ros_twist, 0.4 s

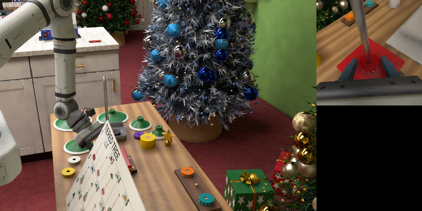R 468 18 789, 41 -65 -64, -85 -52 -1, 60. Camera 83 -911 1429, 49 77 -41, 84 -54 0

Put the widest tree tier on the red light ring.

twist: {linear: {x: -0.057, y: 0.127, z: 0.065}, angular: {x: 0.00, y: 0.00, z: 0.00}}
gripper: {position: 0.060}
